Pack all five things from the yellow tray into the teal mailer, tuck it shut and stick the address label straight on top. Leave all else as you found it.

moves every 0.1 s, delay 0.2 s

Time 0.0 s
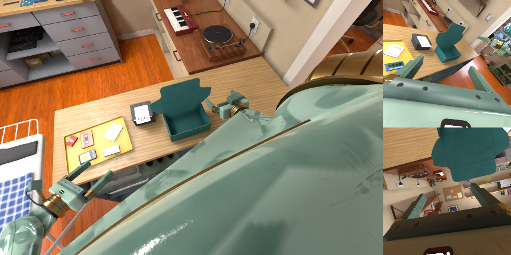C561 R524644367462539584408499460110e601587292 L418644289544533584588469465110e423610178 E460562

hold
B501500496
B503500486
B505499471
B507499457
B509499444
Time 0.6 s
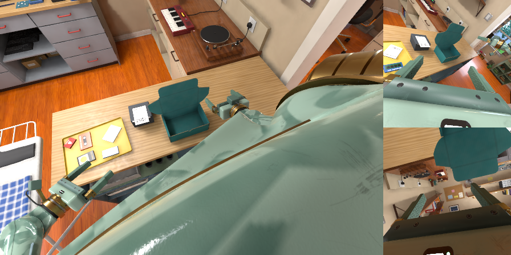C561 R524643367462538584408499460110e600587293 L418644289544533584588469466110e424610178 E460562

B511498435
B513498429
B514498425
B513498424
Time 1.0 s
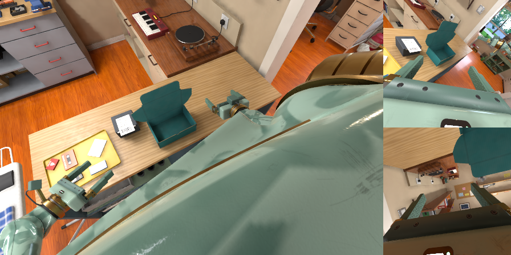C561 R524643367462538584408499460110e600587294 L418644289544533584588469466110e425610176 E460562

B512497427
B512498433
B510499441
B508499452
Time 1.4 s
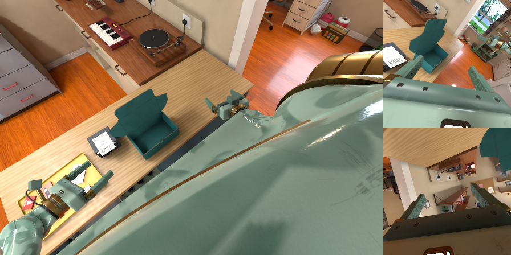C561 R524644367462539584409499460110e600587294 L418644289544533584588468465110e425610176 E460562

B506499466
B504499481
hold
hold
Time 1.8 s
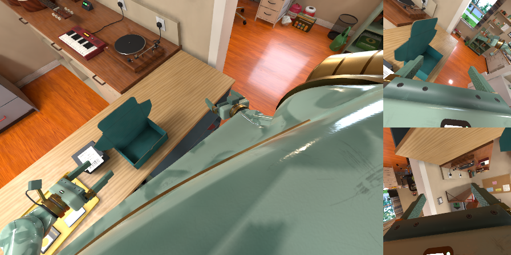C561 R524644367462539584409499460110e601587292 L418644289544533584588468466110e424610178 E460562

hold
hold
hold
hold
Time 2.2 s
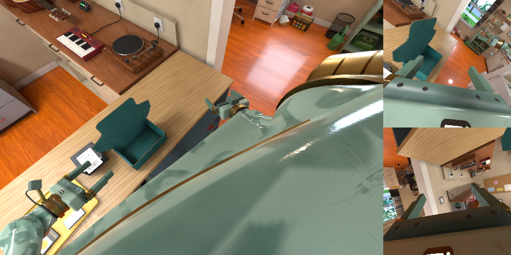C561 R524643367462538584408499460110e601587292 L418644289544533584588469466110e423610179 E460562

hold
hold
hold
R498500500501499499500
R494500502503496497500
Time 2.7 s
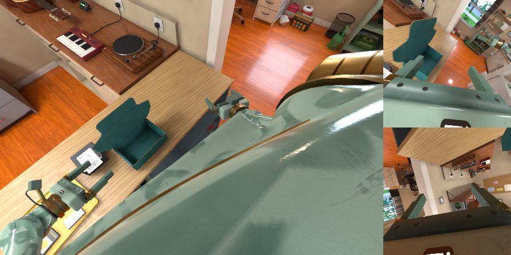C561 R524644367462539584408499460110e601587292 L418644289544533584588469466110e423610178 E460562

R487499503505491493500e496504503
R480499504508486488500e493507503
R473500505512481484500e490510505
R466501505516476481500e488512508
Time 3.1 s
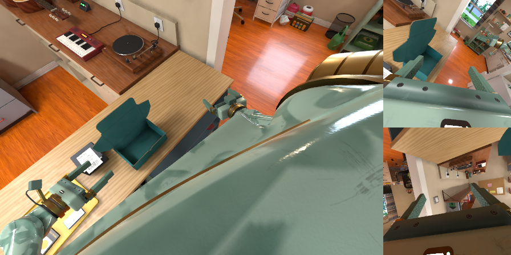C561 R519643368456536582414511450110e599589293 L418644289544533584588469466110e423610178 E460562

R460501504520471477500e485513510
R456503502524467473500e482514512
R452505499529464471500e479514514
R450508496533461469500e476514517
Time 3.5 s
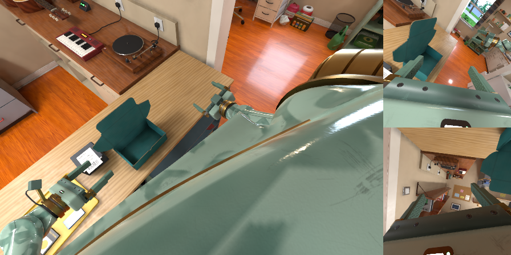C561 R505644370439532573443546432110e595593295 L418644289544533584588469466110e423610178 E460562

R450511493536459468500e474514519
R452514491540456467500e471513521
R457517489543453467500e469510523
R462519488544450469500e467508524
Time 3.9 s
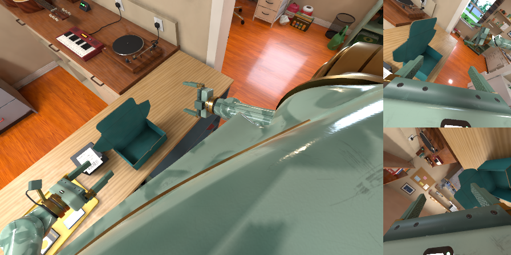C561 R485648368419534548509588454110e585599302 L418644289544533584588469466110e423610178 E460562

R469521490544449471500e466505526
R477522492544447473500e465502527
R486521495542446474500e465499527
R494519499540446476500e465497526
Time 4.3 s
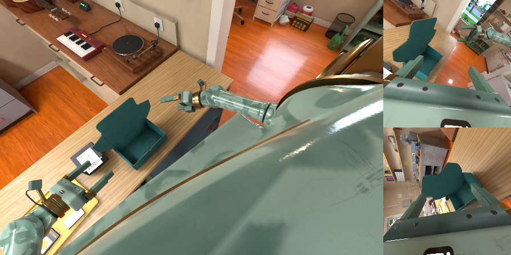C561 R470656363415550514552577538110e571603311 L418644289544533584588469466110e423610178 E460562

R501516503536446478500e466494525
R507511507531447480500e468491524
R512507510526449482500e470489522
R515503513522453483500e472489519
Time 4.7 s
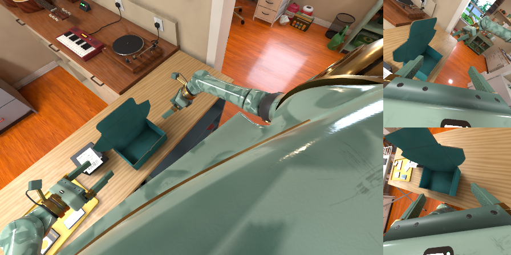C561 R468664364435576489512524596110e556602321 L418644289544533584588469466110e423610178 E460562

R517499515518457484500e475488517
R517495515514462486500e478488515
R516493514510468488500e482489512
R514492512507474490500e485491509
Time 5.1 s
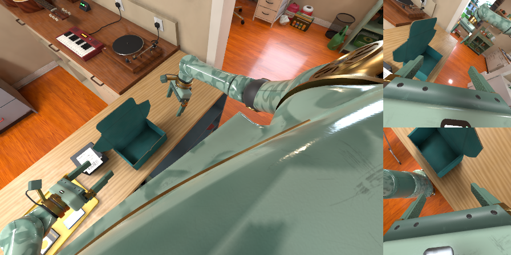C561 R474665369465592482450498587110e544598329 L418644289544533584588469466110e423610178 E460562

R511493509505481492500e489493507
R507495507503487495500e493495504
R504497503
R502499500500498499500
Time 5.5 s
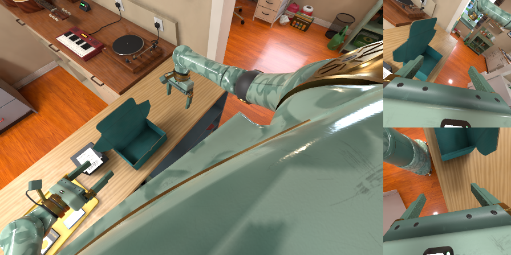C561 R479662374484597482423499564110e538594333 L418644289544533584588468466110e423610178 E460562

R501500500
hold
hold
hold
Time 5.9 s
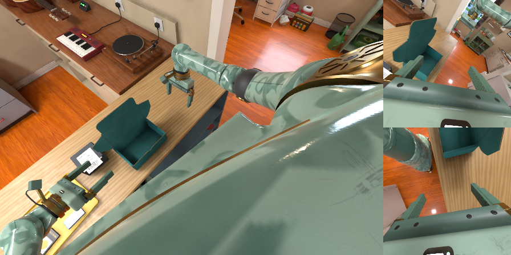C561 R480662375486597482421500561110e537593334 L418644289544533584588469466110e423610178 E460562

L498500500500500502500
L495502500500500505500
L492505500500499508500
L488507501501499512500
L484509501501499516500
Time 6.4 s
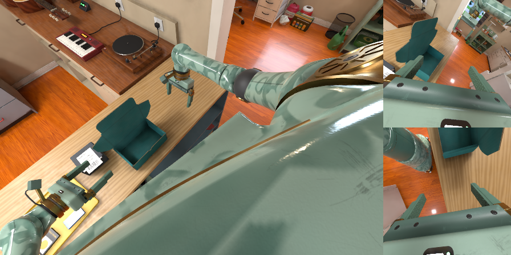C561 R480662375486597482421500561110e537593334 L417645289543535584590473466110e423610178 E460562

L478509501501499520500e494498500
L474510501500500523500e492497500
L469509501500500527500e492497501
L464508500501500531500e494497500
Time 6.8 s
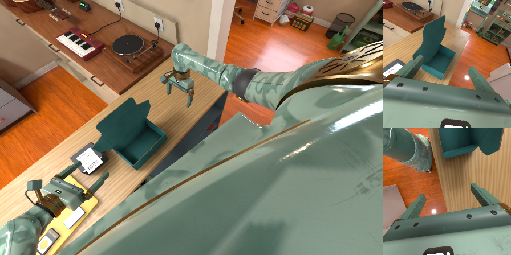C561 R480662375486597482421500561110e537593334 L409649289531543585594496467110e422609179 E460562

L460505500501501534500e493497500
L456502500500502537500e493497501
L452497500500503541500e492497501
L450491500500504544500e492496500
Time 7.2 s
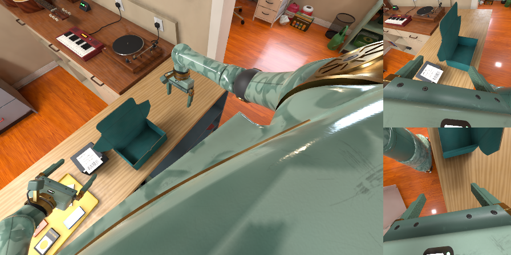C561 R480662375486597482421500561110e537593334 L394652290510553584586538466110e419608179 E460562

L449485500499505547500e492496501
L450478500498506550500e492496501
L452471501497507552500e492496501
L455464502497508554500
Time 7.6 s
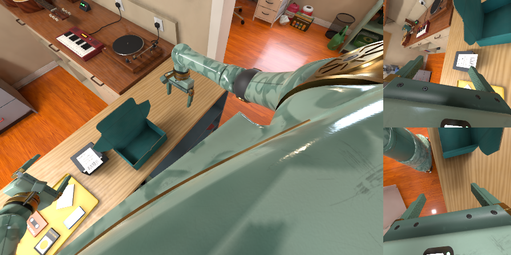C561 R480662375486597482421500561110e537593334 L373648289481551584542581460110e415607179 E460562

L460459503496510556500
L467456504494510558500
L475453505493511560500
L485452506491512560500
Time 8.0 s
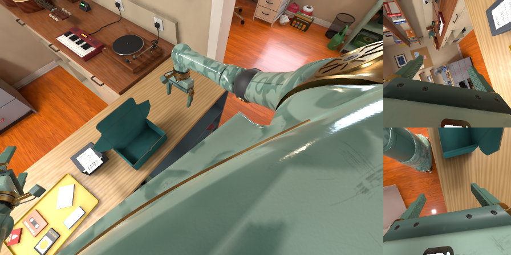C561 R480662375486597482421500561110e537593334 L354632290458531585467582454110e411604179 E460562

L493453507490512560500
L501457508490513561500
L508464508489513561500e491494501
L513471508488513560500e492495501
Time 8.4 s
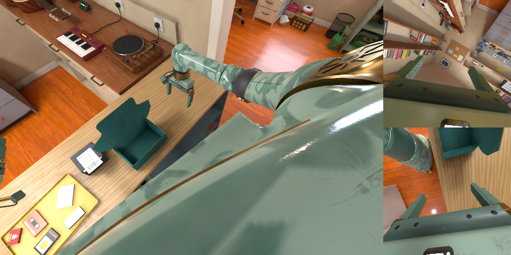C561 R480662375486597482421500561110e537593334 L349612293458505590411518457110e407601179 E460562

L517480507487514559500e492494501
L519488506486515558500e491493501
L518497504486515556500e491493501
L516505501485515554500e491493500
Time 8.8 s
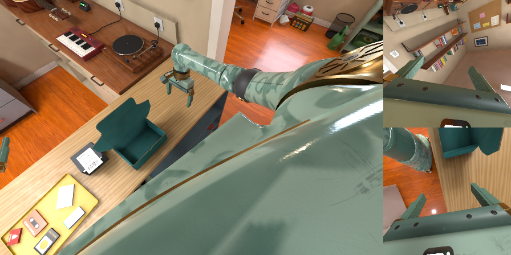C561 R480662375486597482421500561110e537593334 L354601296478494597427435480110e403599179 E460562

L513511498484515552500e492492500
L509517495484515550500e492492500
L504521492484515547500e492492500
L498524489483514544500e492493500
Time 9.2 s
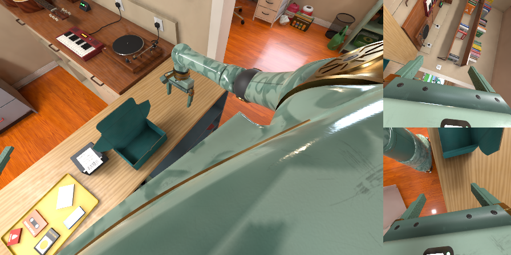C561 R480662375486597482421500561110e537593334 L361604297499510600494401510110e399596180 E460562

L493524487482513541500e493493500
L489523485482513537500e493493500
L486521483483512534500e493493500
L483520482483511531500e494494500
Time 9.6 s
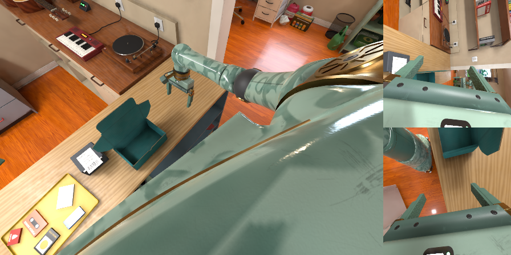C561 R480662375486597482421500561110e537593334 L359615291504540592562427529110e395592179 E460562

L482517481484510527500e495494500
L481514481485509524500e495495500
L481511482486508521500e496495500
L483509484487507518500e496496500
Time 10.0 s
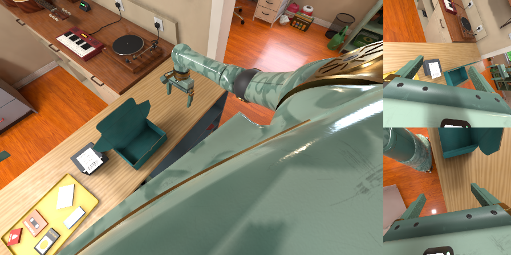C561 R480662375486597482421500561110e537593334 L353622284498559581587461531110e394590179 E460562

L485506485488505515500e497496500
L487505487490504512500e498498500
L489503490493503509500e498498500
L492502493495502506500e498498500
